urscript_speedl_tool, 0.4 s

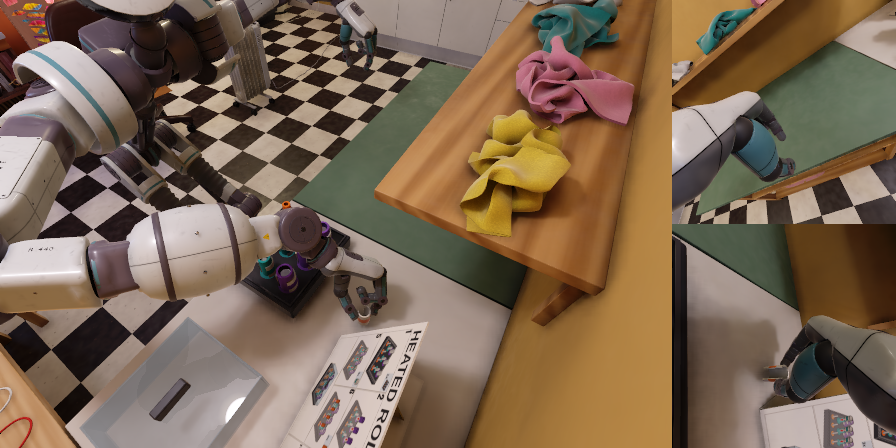R 39 666 291, 10 86 -49, 98 0 20, 11, tips 21 34 153, 23 78 155, 9 54 87. L 54 483 1037, 0 100 1, -86 -1 50, 22, tips 21 -28 153, 22 -87 155, 9 -55 93. Base. Camera 722, -3 78 62, 100 3 0

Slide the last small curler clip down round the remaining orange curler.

speedl(in_tool([0.028, -0.063, -0.247, -0.46, 0.01, -0.78]), a=5) # right
rq_move(255) # right
set_thumb([0.000, 0.000, 0.000]) # right
set_index([0.000, 0.000, 0.000]) # right
set_middle([0.000, 0.000, -0.011]) # right
speedl(in_tool([0.000, 0.000, 0.000, 0.00, 0.00, 0.00]), a=5) # left
rq_move(208) # left
set_thumb([0.000, 0.000, 0.000]) # left
set_index([0.000, 0.000, 0.000]) # left
set_middle([0.000, 0.000, 0.000]) # left
set_base([0.000, 0.000, 0.000])
